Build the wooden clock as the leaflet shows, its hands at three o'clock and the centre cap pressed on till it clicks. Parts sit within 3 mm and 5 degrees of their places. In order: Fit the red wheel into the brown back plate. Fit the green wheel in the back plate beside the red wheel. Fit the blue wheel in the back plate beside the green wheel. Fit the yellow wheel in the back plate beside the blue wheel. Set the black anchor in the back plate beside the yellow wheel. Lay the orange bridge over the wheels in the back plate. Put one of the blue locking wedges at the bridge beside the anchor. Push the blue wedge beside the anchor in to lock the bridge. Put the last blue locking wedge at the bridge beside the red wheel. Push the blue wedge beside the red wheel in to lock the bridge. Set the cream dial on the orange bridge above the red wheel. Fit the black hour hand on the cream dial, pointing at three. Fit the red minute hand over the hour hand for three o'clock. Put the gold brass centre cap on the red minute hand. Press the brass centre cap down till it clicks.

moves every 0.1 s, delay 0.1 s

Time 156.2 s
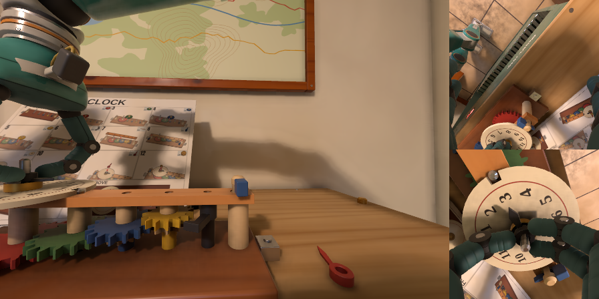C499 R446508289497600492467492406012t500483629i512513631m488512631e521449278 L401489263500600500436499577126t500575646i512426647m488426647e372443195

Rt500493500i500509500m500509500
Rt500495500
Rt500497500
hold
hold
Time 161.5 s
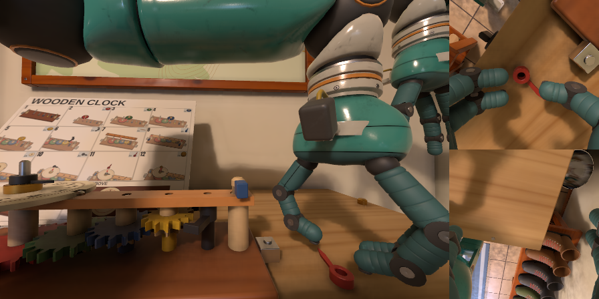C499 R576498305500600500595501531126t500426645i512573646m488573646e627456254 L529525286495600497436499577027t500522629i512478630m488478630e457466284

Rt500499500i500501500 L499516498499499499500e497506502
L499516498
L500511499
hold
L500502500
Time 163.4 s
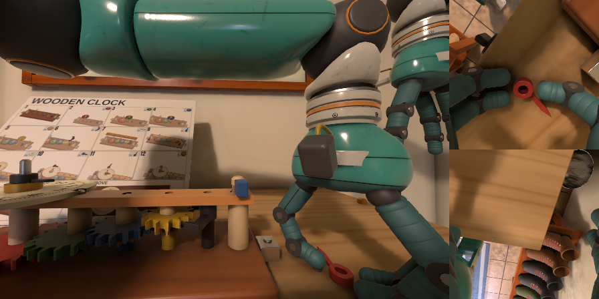C499 R576498305500600500595501531126t500425645i512574646m488574647e627456254 L529531285496600496436501577020t500519630i512482630m488482630e456469285

Li500505500m500504501
Lt500497500i500505500m500504501
Lt500497500i500505500m500504501
Lt500497500i500505500m500504501
Lt500502500i500505500m500499501
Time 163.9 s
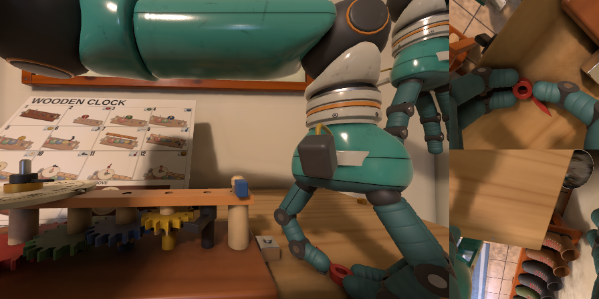C499 R576497305500600500595501531126t500425645i512574646m488574647e627456254 L529531285496600496436501576012t500516630i512488631m488486630e456469285

Lt500499499i500500499m500501500
Lt500497498i500500499m500502499
hold
R500501502t500505500i500495500m500496500 L500500500i500501500m500503500
R502508511t500512500i500487500m500488500 L500490500
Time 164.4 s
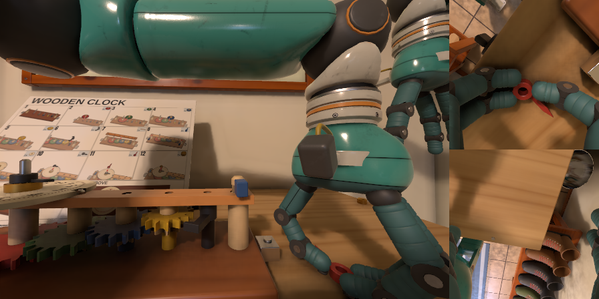C499 R576497305500600500595501531126t500425645i512574646m488574647e627456254 L529531285496600496436501576010t500515629i512489630m488486630e456469285

R505516522t500512500i500488500 L500476497m500504499
R508525534t500510500i500489500m500489500 L500462490500499500500t500497499i500502499
R509531543t500507500i500489500m500489500 L499454482500498499500
R510535547t500505500i500488500m500489500e485514524 L492452479500497499500e490471495
R510534547501500499500t500505500i500489500m500489500 L481454482499497499500e481473495
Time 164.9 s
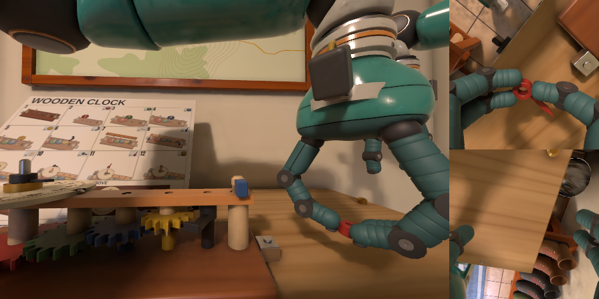C499 R579509321499600499595501531098t500441646i512555647m488556647e622463264 L528514280497600496434501575009t500515629i512490630m488486631e454458283

R508528539t500506500i500489500m500489500 L463466493499497499500e464483498
R505521528t500507500i500488500m500489500 L449481504499497499500e448494500
R503511515t500508500i500488500m500489500 L442491510499497499500e442502498
R501502505t500509500i500488500m500488500 L441493511499497499500e441503493
Rt500509500i500488500m500488500 L442494511499496499500m500505497e442504488
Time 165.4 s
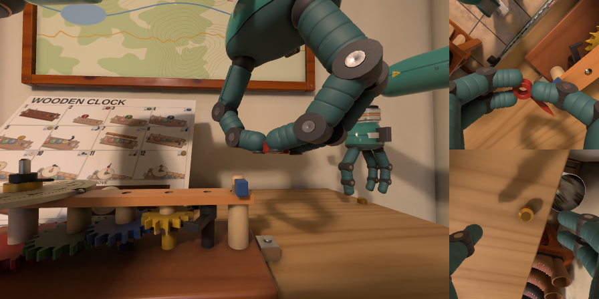C499 R582520337500600499595500531071t500451646i512538647m488540647e617467270 L505500279500600495430503571009t500515629i512491630m488486631e428454281

R500501499t500509500i500488500m500488500 L442496511498496499500e444506484
Rt500509500i500488500m500487500 L442495512499497499500e446505479
Rt500511500i500494500m500494500 L442495512499497500500e450505476
Rt500512500i500495500m500494500 L442494512499497500500e453505473
Rt500513500 L443494512499497499500e457504470
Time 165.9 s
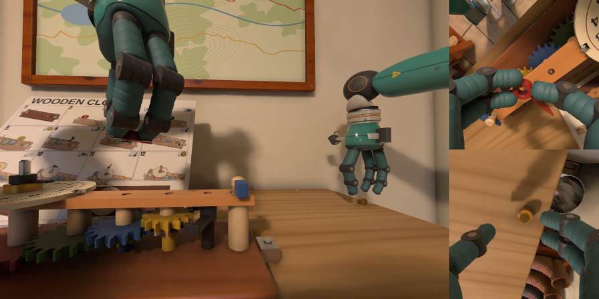C499 R582521337500600500595500531041t500465646i512523647m488524647e617467270 L473498286502600493425506566009t500515629i512491630m488487631e398457269

Rt500502499m500497499 L444495511499497499500e462503469
Rt500504499i500496499m500495499 L449497510
Ri500499500m500499500 L464507507500498500500
Rt500506499i500497499m500497499 L479514505i500500501
Rt500507499i500497499m500497499 L492512502
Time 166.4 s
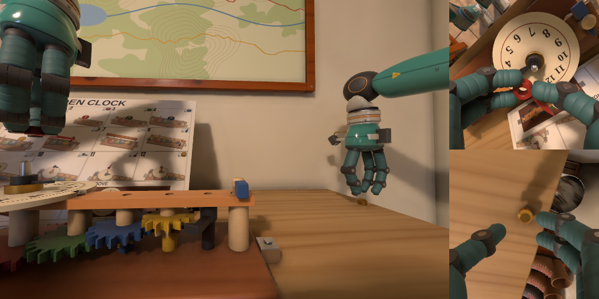C499 R582521337500600500595500531028t500474645i512520646m488520646e617467270 L448498291505600493423508563009t500515629i512491630m488487631e383460256

Rt500502500i500501500m500501500
Rt500501501m500503501
Ri500503501m500503501 L500500500
hold
L500503500499503500500
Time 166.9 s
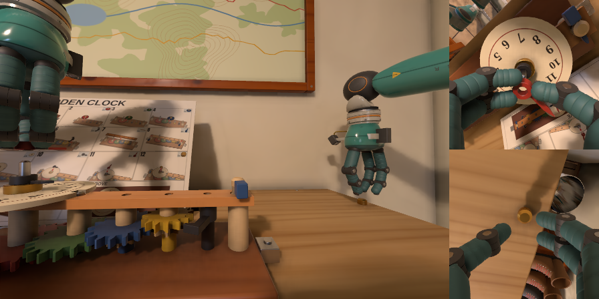C499 R582521337500600500595500531025t500478646i512520647m488521647e617467270 L446500291504600493423508563009t500515629i512490631m488487631e383461256

L501506499499506500500
L501507499500506500500
L501507499500504500500
L500507499500502500500t500498500i500501499
L500507500500501500500
